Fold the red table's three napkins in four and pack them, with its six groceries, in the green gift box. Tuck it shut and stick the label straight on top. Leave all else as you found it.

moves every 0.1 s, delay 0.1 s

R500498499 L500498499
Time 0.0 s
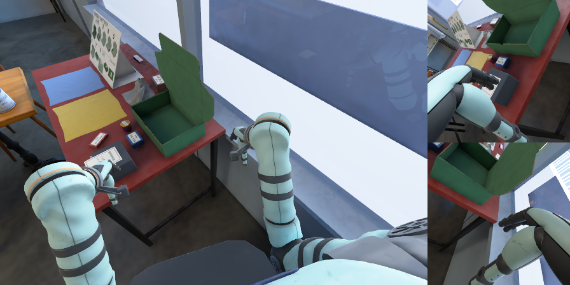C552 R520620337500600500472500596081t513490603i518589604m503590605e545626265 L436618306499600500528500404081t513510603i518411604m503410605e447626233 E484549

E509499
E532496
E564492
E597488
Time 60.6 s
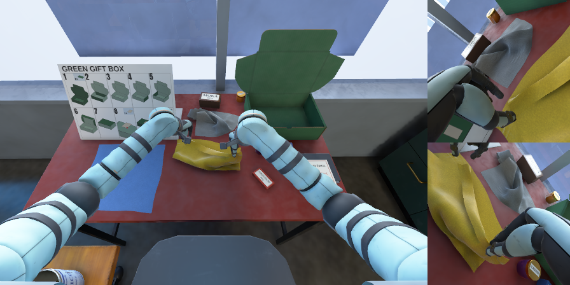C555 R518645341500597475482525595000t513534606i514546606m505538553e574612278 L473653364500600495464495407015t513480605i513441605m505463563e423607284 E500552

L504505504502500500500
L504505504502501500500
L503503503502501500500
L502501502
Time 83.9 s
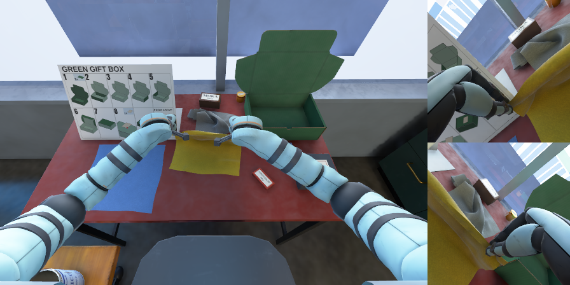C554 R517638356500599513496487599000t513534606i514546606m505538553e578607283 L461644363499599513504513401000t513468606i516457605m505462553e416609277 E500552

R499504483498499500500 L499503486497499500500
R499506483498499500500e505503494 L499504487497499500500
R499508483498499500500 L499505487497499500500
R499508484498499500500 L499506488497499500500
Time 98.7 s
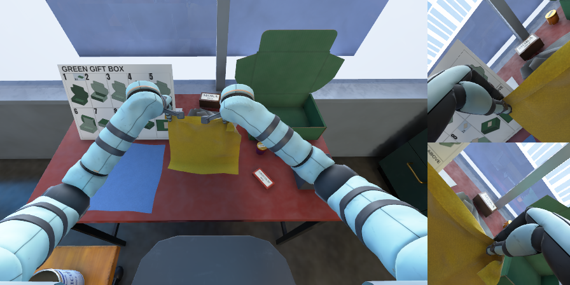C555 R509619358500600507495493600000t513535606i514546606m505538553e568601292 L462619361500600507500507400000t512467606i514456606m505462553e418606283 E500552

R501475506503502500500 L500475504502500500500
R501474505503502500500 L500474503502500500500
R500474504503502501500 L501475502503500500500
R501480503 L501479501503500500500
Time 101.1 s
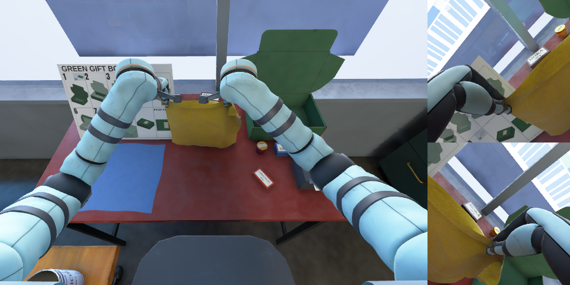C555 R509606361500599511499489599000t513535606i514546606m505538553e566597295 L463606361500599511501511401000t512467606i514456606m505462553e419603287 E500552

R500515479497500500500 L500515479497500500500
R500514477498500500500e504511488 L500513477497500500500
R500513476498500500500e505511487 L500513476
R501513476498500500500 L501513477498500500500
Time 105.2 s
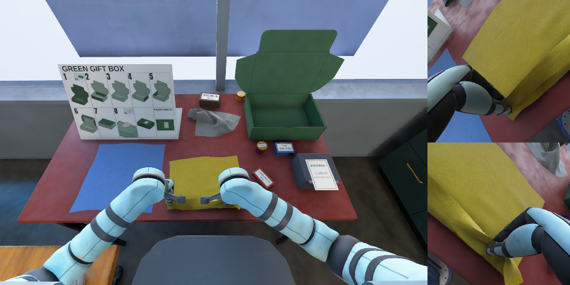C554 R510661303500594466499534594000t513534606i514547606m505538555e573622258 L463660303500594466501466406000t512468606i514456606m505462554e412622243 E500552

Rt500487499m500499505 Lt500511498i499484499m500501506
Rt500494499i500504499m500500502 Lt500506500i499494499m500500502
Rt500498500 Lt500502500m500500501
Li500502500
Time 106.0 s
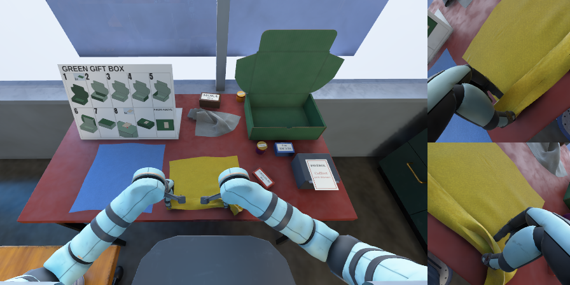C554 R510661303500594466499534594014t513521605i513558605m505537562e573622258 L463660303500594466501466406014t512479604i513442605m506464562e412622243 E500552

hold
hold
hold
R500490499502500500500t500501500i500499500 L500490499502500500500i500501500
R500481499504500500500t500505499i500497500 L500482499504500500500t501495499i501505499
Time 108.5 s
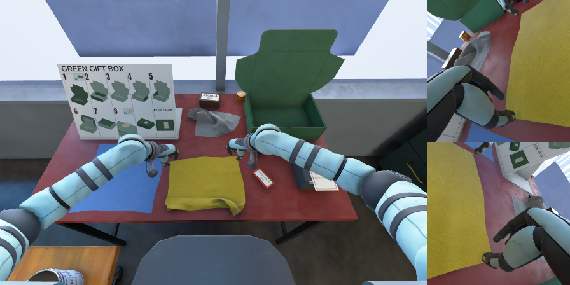C555 R520660347500600499422500563012t513523604i512556605m505537562e591598285 L459660341500600500432500426012t513478605i513444605m505464562e398605267 E500552

hold
hold
hold
R500500500 L501500499
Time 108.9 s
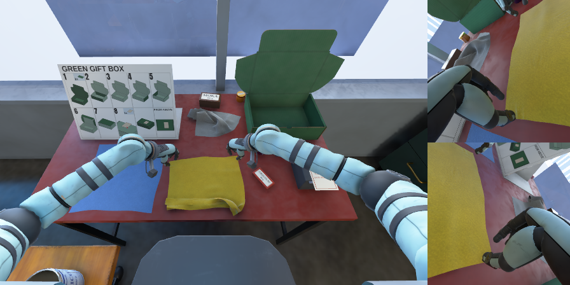C554 R520660347500600500422500563012t513523604i512556605m505537562e591598286 L459660341501600500432500427012t513478605i513444605m505464562e398605268 E500552

R500502500 L501502499
R500504499 L501504499
R500505498 L501506499500500501500
R500506498501499500500 L501506498
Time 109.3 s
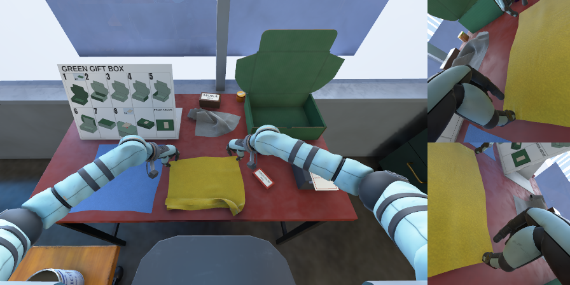C555 R520662347500600500422500563012t513523604i512556605m505537562e591599286 L460662341500600500432500427012t513478605i513444605m505464562e398605268 E500552

R500506499 L502506499
R500505499 L502505499
R500503499 L501502499
L500501499
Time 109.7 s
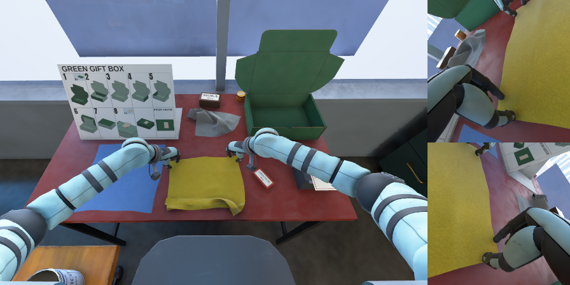C554 R520664347500600500422500562012t513522604i512556605m505537562e590600285 L460665341500600500432500427012t512478605i513444605m505464562e400607268 E500552

hold
Ri500501500
Rt500499501
Rt500502500i500498500 Lt501496500i500501500
Rt500504500i500496500 Lt501494500i500504500
Rt500505500 Lt500494500
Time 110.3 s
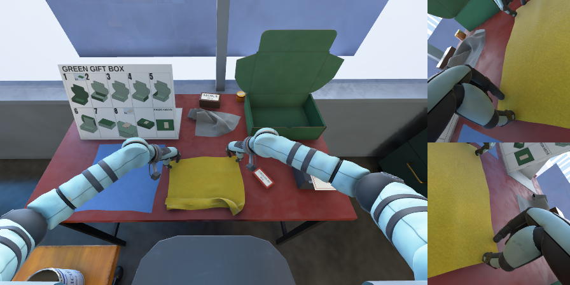C554 R520664348500600500422500562011t512523604i512556605m505537562e589600286 L460665341500600500432500427011t512478605i513444605m505464562e400607269 E500552

Ri500496500 Lt500494500i500504500
Rt500504500i500496500 Lt500494500i500504500
Rt500504500i500496500 Lt500494499i500504500
Rt500505500i500495500 Lt500494499i500504500
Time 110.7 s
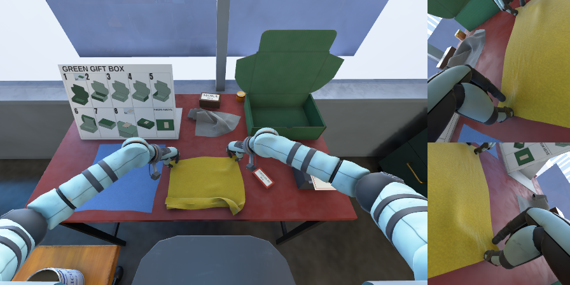C554 R520664348500600500422500562005t512527604i513552605m505537562e589600286 L460665341499600500432499427004t512473605i513448605m505464562e400607269 E500552

Ri501495500 Lt500494499i500505500
Rt501505500i501494500
Rt500505500i501494500 Lt500496500i501506500
Rt500505500i500498499 Li501506499
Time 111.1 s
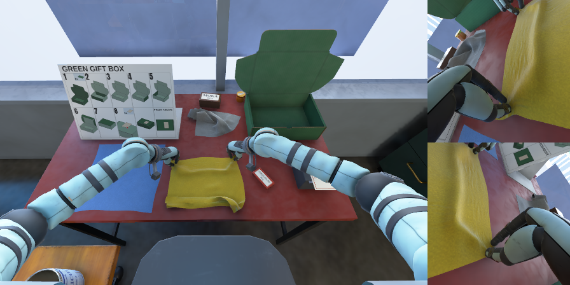C554 R519664348500600501422499562000t513531605i513549606m505537562e589600286 L460665341500600500432500427000t513467604i513451606m505464562e400607269 E500552

Rt500505500i500499499 Lt500497501i501507499
Rt500505500 Lt500496501
Rt500506500 Lt500495500i500502499
Ri500496499 Li501505499
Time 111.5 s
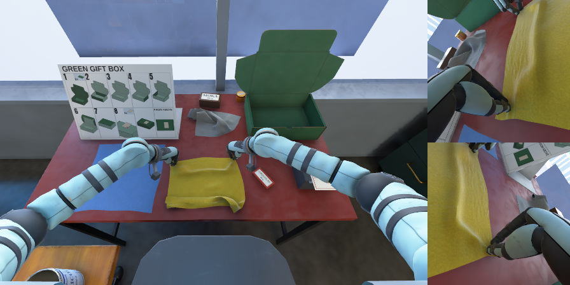C554 R520664348500600501422499562000t513536605i513548606m505537562e589600286 L460665341500600500432500427000t512464605i514455606m505464562e400607268 E500552

Rt501507497i502491497m500500499 Lt501490497i502513496m500500499
Rt501513495i502485495m500500497 Lt502484494i503517493m500500497
Rt502515494i503485494 Lt502483493i503518492
Rm500500497 Lm500500497
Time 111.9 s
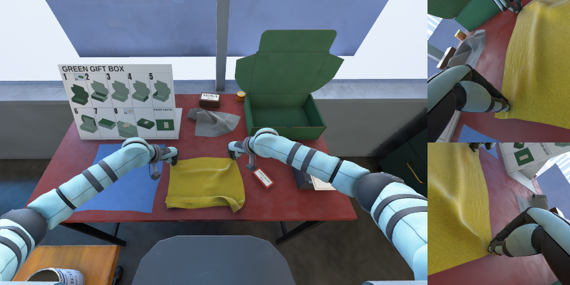C554 R520664348500600501422499562000t512539605i514545605m505537561e589600286 L460665341500600500432500427000t512463605i514456606m505463560e400607269 E500552

Rm500500497 Lm500500497
hold
Rt502513495m500500497 Lt503484494m500500497
Ri498487495
Rm500500497 Lm500500498
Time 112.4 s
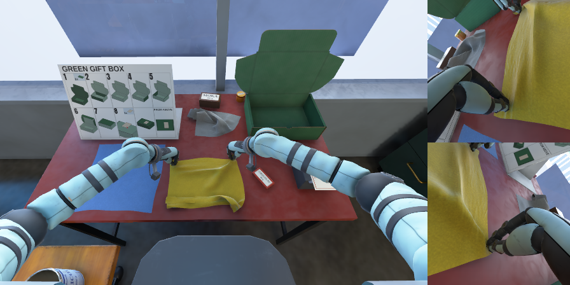C554 R520664348500600501422499562000t512540604i519544605m505537557e589600286 L460665341500600500432500427000t511462605i515457606m505463556e400607268 E500552

R500500499 L500500499m500500498
R498498498m500500498 L500498499m500500498
R497495498t504512495i498489495m500500498 L500495499m500500498
R495492499t504511496m500500498 L500493498m500499498
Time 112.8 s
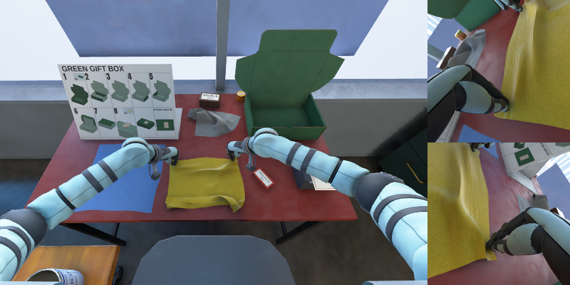C555 R519664347500600500422500562000t510543603i519540604m505538555e589600285 L460664341500600500432499427000t510462605i515457606m505463554e400607268 E500552

R495491498m500500498 L501492498
R495491498i496496498 L501492498
R496493499t502497500i495504501m500499500 L501493499
R497495499t502496500m500498502 L500495499t502499499i499502499m500501503
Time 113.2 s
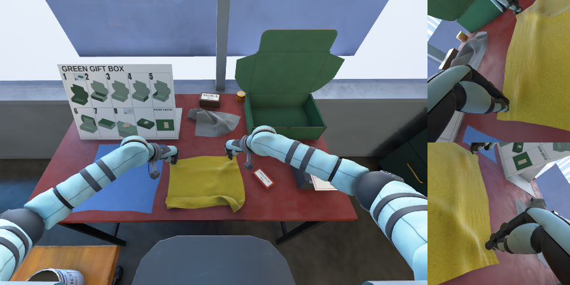C554 R517661347500600500422500562000t511545603i518537603m505539554e589599286 L460662340500600500432500427000t510462605i515457605m505462553e399606268 E500552

R498497499m500498504 L500497499m500502505
Rt505500500i499499500m500499501 Lt503491496i501511496m500501506
Rt505498501i500502501 Lt502493497i501509497m500500499
Ri500502502m501500500 Lt502495498i501506498m500499499
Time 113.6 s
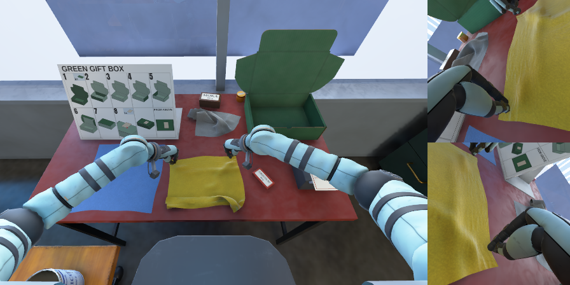C555 R516660347500600500422500562000t507542602i515537603m505537556e589599286 L460661340500600500432500427000t511464605i514456606m505463558e399606268 E500552

Rm500500501 Lt502497499i501504499m500500499
Rt504499501 Lt502495498i501504498m500500502
Ri501502501
Rt504495501i501505502m500500502 Lt501499499i500501499
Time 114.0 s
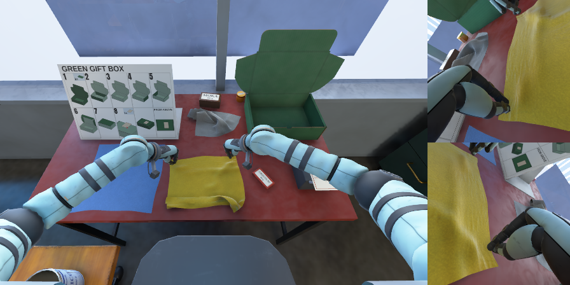C555 R516660347500600500422500562000t507542602i516538604m505537556e589599286 L460661340500600500432500427000t511465605i515456606m505463557e399606268 E500552

R501499499t504486502i500514503m500499503 L500499500t501509500i499492501m500500503
R502499499t503479501i499520502m500500503 L500499501501499500500t501516500i499484501m500500504
R502499500500499500500t502478501i499516501m500500505 L500499501501498500500t501516500i499484500m500500504
R502499500t501486501i499514500m500500504 L500499500500498500500
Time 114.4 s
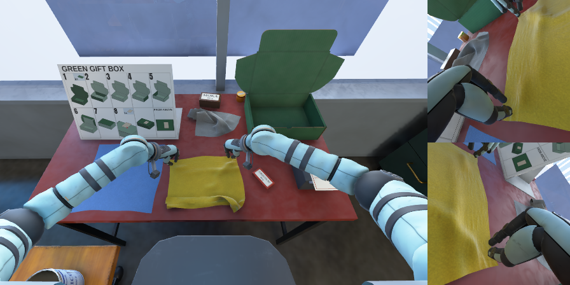C555 R517661347500600500422500562000t510533603i516547607m505537559e589599286 L460661341500600500433500426001t512471604i514451606m505463560e399606268 E500552

R502500500t501493500i499507499 L500499500500498500500
R502500500i498504500 L500499501500498500500
R502499500500499500500t501499500 L501499501500498500500i499500500
R502499500 L501498501500498500500
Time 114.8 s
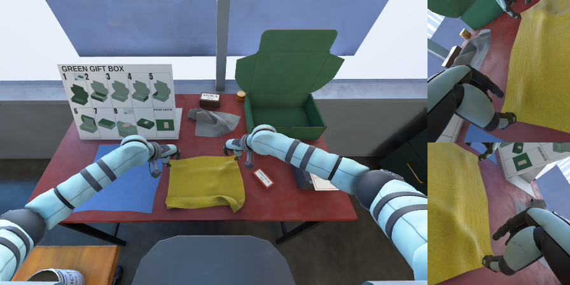C555 R517661347500600500421500561017t511519603i514560606m505537562e589599286 L460661342500600500435500424018t512482604i513439605m505463562e399606268 E500552

R502500500t501500501 L500499500t500499500
R502500500i499500499 L500499500501499500500i500501500
R502499500500499500500 L500499500
L500499500500499500500
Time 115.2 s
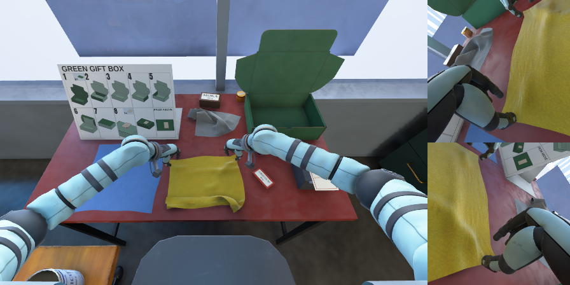C555 R518662348500600500420500561017t512519604i513559606m505537562e589599287 L460661342500600501437501423017t512481604i513440605m505463562e400607268 E500552

Rt501500500
L500498499
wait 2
R499499498 L501499498
R499500496 L502500498
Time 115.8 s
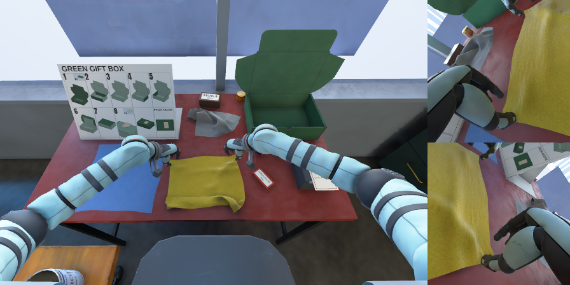C555 R518661348500600500420500560017t513519604i513560605m505537562e589598287 L460661342500600500437500422017t513481604i513440605m505463562e400607268 E500552

R499502495 L502502497
R499503496 L502503496
R499503497 L502504497
R499504498499500500500 L501504498
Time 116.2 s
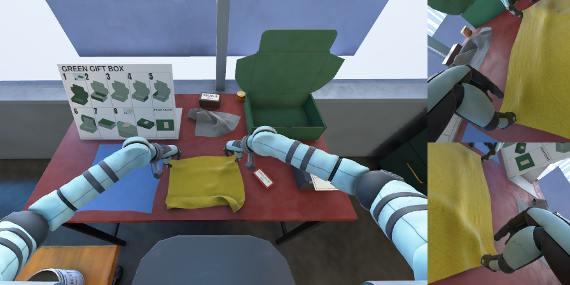C555 R518663347500600500420500560017t513519604i513560605m505537562e589599286 L461663341500600500437500422017t513481604i513440605m505463562e401608267 E500552

R499503498 L500503499
R500501499 L500502499
R500500499
hold
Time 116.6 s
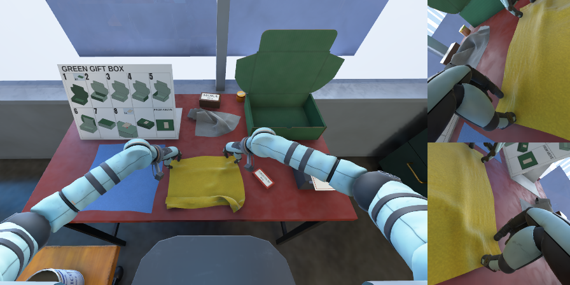C555 R517664346500600499420501560017t513519604i513559605m505537562e588600286 L461665341500600500437500422017t513481604i513440605m505463562e401608267 E500552

L500500499
hold
R500500499t500501500i500499500 Li500502500
R499500499t500505500i500496500 L502500499t500496500i500505500
R498500499 L504500499
R497500499i500496500 L504500499i500506500
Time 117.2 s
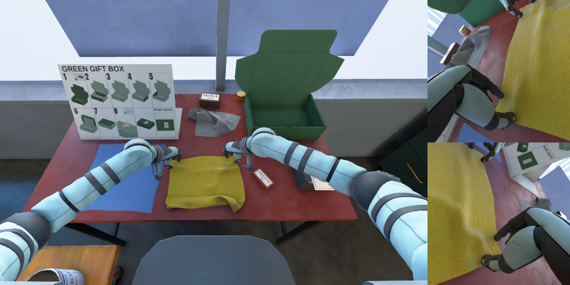C554 R517664346500600499420500560017t513519604i513559605m505537562e588600286 L461665341500600501437500422016t512481604i513441605m505463562e402608267 E500552

R496500499t500504500i500496500 L504500499t500496500i500506500
R496500499t500504500i500496500 L505500499i501505500
R496500499t500504500i500496500 L505500499t501497500i501506500
Rt500504500i500496500 Lt501497500i501505500
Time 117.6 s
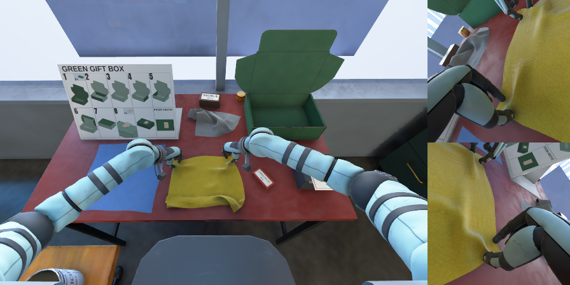C554 R515664346500600499420501560009t512524604i513554605m505537562e587600287 L463665341500600501437500422008t512476604i513448605m505463562e403609268 E500552

Rt500504500i500496500 Lt500496500i500505500
Rt500505500i500496500 Lt500496500i500506500
Rt500505500i500496500 Lt500496500i501506499
Rt500505500i500496500 Lt500496500i501506499
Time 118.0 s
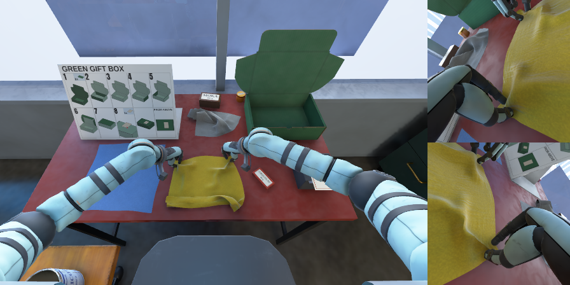C554 R515664346500600499420501560002t512528605i513549605m505537562e586600287 L464665341500600501437500422002t512473604i513453606m505463562e403609268 E500552

Rt500505500i500496500 Lt500496500i501506498
Rt501505500i501495500 Lt500495500
Rt501505500i501495500 Lt500495500
Rt500506500i501494499 Lt500497499i500502499
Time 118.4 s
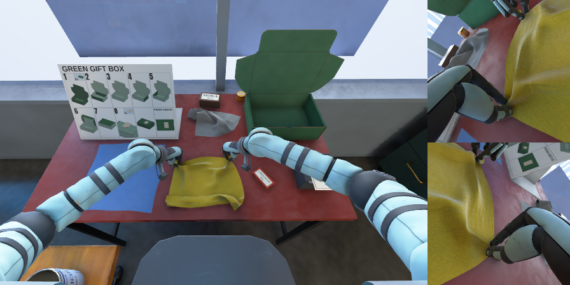C554 R515664347500600499420500560000t512533605i514546606m505537562e586600287 L464665341500600500437500422000t512470605i514457605m505463562e403609268 E500552

Rt500507499i501493498 Lt501493498i501507498m500500499
Rt501506498i501494498 Lt501491497i502510497m500500497
Rt501511496i502489496m500500498
Rt501514496i502487496m500500497 Lt501490497m500500497
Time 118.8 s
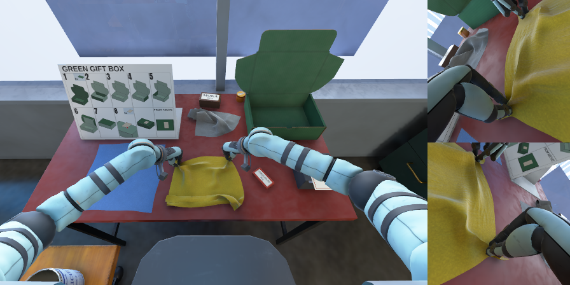C554 R515664347500600499420501560000t512534606i514544606m505537562e586600287 L464665341500600500437500422000t512470605i514457605m505463561e403609268 E500552

Lm500500497
Rm500500497
Rm500500497 Lm500500497
hold
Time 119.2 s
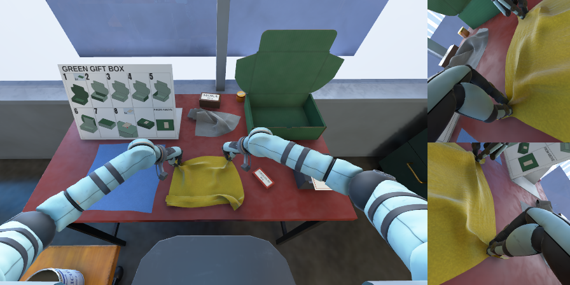C554 R515664347500600499420501560000t512535606i514545606m505537559e586600287 L464665341500600500437500422000t513470605i515457605m505463557e403609268 E500552

R500498499m500500497 L500498500m500500498
R500496499 L500495500m500500498
R501491500m500500497 L500490500m500500498
R501486499 L500486499m500500498
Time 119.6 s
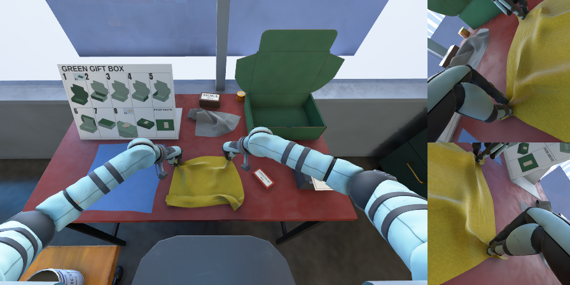C555 R515663346500600499420501560000t512535606i514545606m505537556e587600287 L464663341500600500437500422000t513470605i515458605m505463555e403609267 E500552

R501483498m500500498 L500483499m500499498
R501482499500501500500m500501498 L500481500
R500480500500502501500 L500480502
R500479501500503500500 L499479503
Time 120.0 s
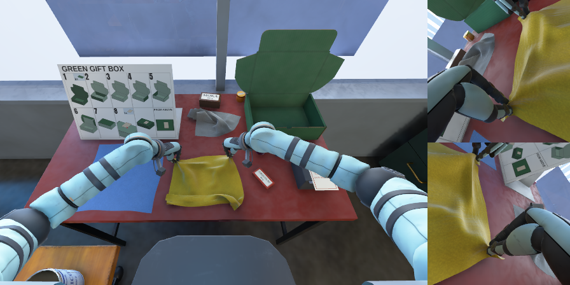C554 R515657346500600499421500561000t512535606i514545606m505537553e589598288 L464656342500600501437500422000t513470605i515458605m505462552e401607269 E500552

R500477502500503500500 L500477504
R500476503500503500500 L500476505
R500474504500504500500 L500474506499501500500
R500472505500504500500 L500473506
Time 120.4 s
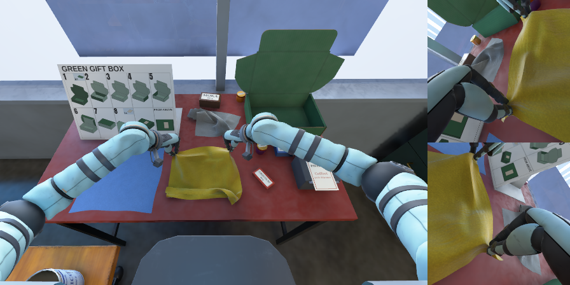C555 R515647348500600499424500565000t512535606i514545606m505538553e591595289 L464647344500600500437500422000t513470605i515458605m505462552e399604272 E500552

R500473505500504500500 L500472507
R501473506500503500500 L500472509
R501472506500503500500 L500472509
R500472506500504500500 L500472508500501500500
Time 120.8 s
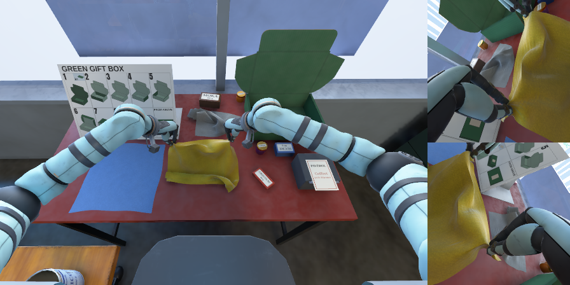C555 R515635350500600499428500569000t512535606i514545606m505538553e592590292 L464635348500600500437500422000t513470605i515458605m505462552e398598277 E500552

R500473505500503500500 L500473507
R500474505500503500500 L500474507
R500474506500503500500 L501474507
R500474506500502500500 L501474507500499500500
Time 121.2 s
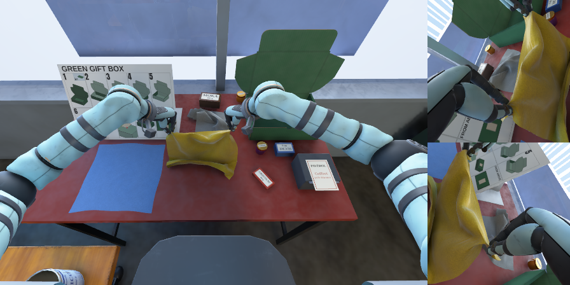C555 R515624353500600499431500573000t512535606i514545606m505538553e593584295 L463624351500600500436500423000t513470605i515458605m505462552e397592282 E500552

R501474506500502500500 L500474508
R501474506500502500500 L500475508
R500475506500502500500 L500475508501499500500e504490510
R500475507500502500500 L500474508
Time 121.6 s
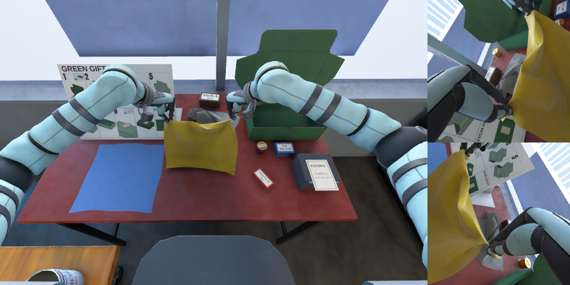C555 R515614356500600499433500575000t512535606i514545606m505538553e593578299 L463614355500600500437500422000t513470605i515458605m505462552e397586287 E500552

R501474507501503500500 L500475508500499500500
R501475507 L500475508
R500475508500502500500 L501474508
R500475508500502500500 L501475508
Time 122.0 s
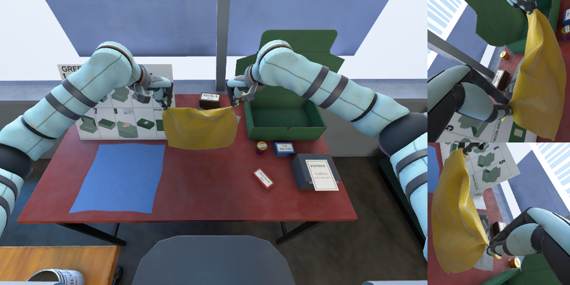C555 R515603360500600500436500577000t512535606i514545606m505538553e592572302 L463602359500600500438500421000t513470605i515458605m505462552e398580292 E500552

R500479506500502500500 L500479507500499500500
R501484504 L500484505
R501490502 L500490502
hold
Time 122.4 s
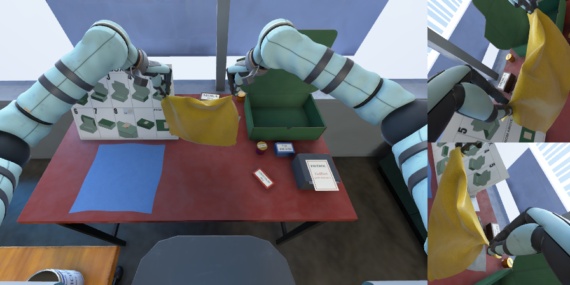C555 R516595363500600499438500578000t512535606i514545606m505538553e590566304 L463595363500600500439500421000t513470605i515458605m505462552e400575295 E500552

hold
hold
hold
hold
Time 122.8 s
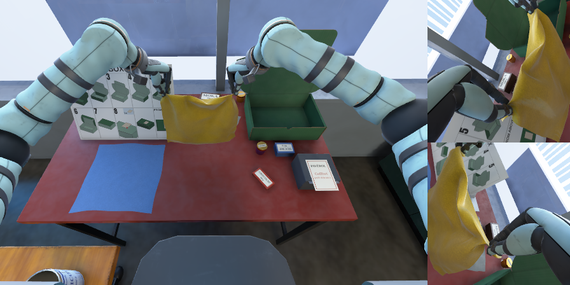C555 R516595363500600499438500578000t512535606i514545606m505538553e590566304 L463594363500600500439500421000t513470605i515458605m505462552e400574296 E500552

hold
hold
R502504498 L499504498500499500500
R503509497 L497510497500498500500
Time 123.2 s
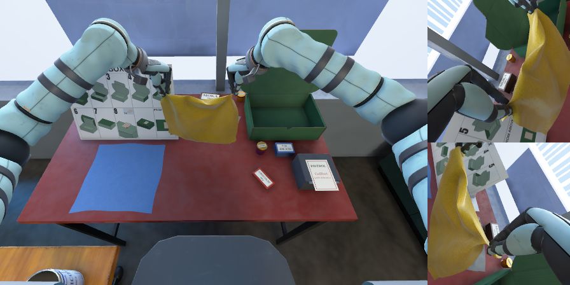C555 R516595363500600500438500578000t512535606i514545606m505538553e590566304 L463595363500600500439500421000t513470605i515458605m505462552e400574296 E500552

R503514495 L497514495500498500500
R503517492 L498516492500498500500
R502517487 L499516487
R501515482 L499515483
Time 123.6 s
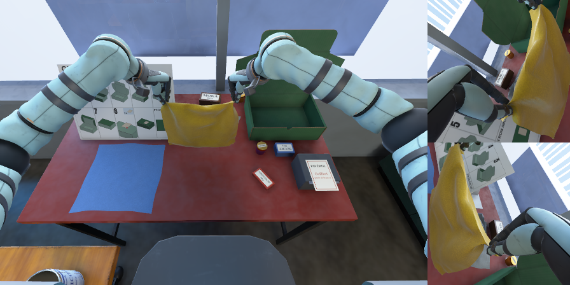C555 R517601361500600499438500578000t512535606i514545606m505538553e592569302 L462601361500600500441500419000t513470605i515458605m505462552e398578293 E500552

R501513479 L500513480
R501512478 L500512478e494513487
R500513478 L500513478
R500513479 L501513479500500500500
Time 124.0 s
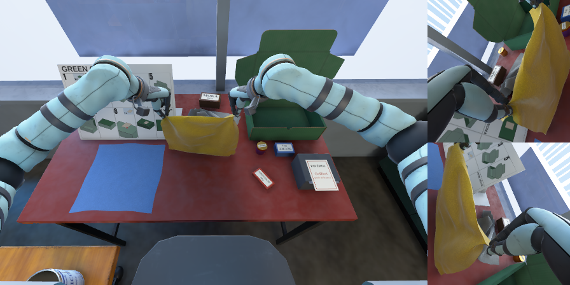C555 R517608352500600500438500578000t512535606i514545606m505538553e595574299 L462608352500600500441500419000t513470605i515458605m505462552e395583287 E500552

R500513480 L501513480
R500514480 L500513480
R500513480 L500513480
R500513480 L500513480
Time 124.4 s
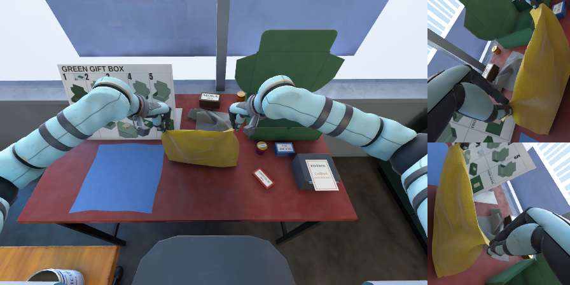C555 R517615344500600500438500579000t512535606i514545606m505538553e598578295 L462615343500600500442500419000t513470605i515458605m505462552e392587281 E500552

R500513480 L501514480
R500513480 L501514480
R501513481 L500513481
R501514481 L500513481
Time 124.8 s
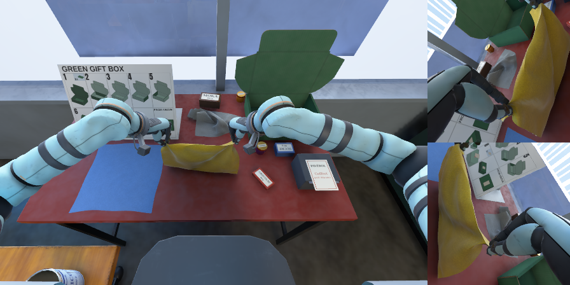C554 R517621336500600500438500578000t512535606i514545606m505538553e600583291 L462621336500600500442500419000t513470605i515458605m505462552e390591275 E500552

R500514480 L500513481
R500513480 L500514481
R500513480 L500514480
R500514480 L501514480
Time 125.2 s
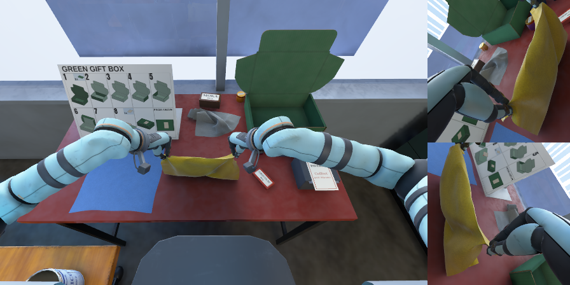C554 R517628327500600500438500579000t512535606i514545606m505538553e602588287 L462628327500600500441500419000t513470605i515458605m505462552e388595269 E500552

R500514481 L501514481
R500513481 L500513481
R501514481 L500513481
R501514480 L501514481
